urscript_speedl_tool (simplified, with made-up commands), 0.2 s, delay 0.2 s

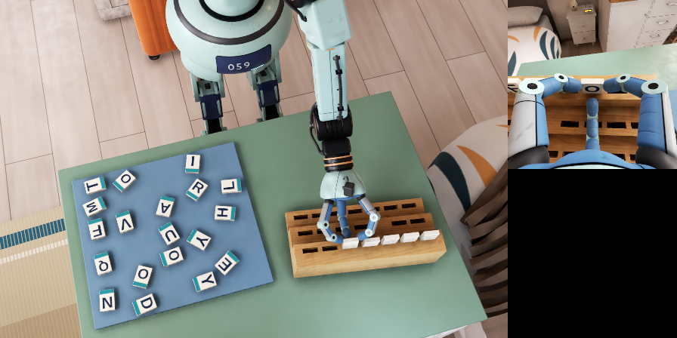R 200 1181 363, 15 44 -89, -86 50 10, 30, tips 0 -26 133, 22 13 133, -15 9 129. Base. Camera 1291, 0 91 41, 100 0 0

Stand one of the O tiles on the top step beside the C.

speedl(in_tool([-0.002, -0.002, 0.001, -0.04, -0.05, -0.02]), a=5)
rq_move(189)
set_thumb([0.000, -0.023, 0.002])
set_index([0.018, 0.014, 0.003])
set_middle([-0.019, 0.012, -0.001])
set_base([0.000, 0.000, 0.00])
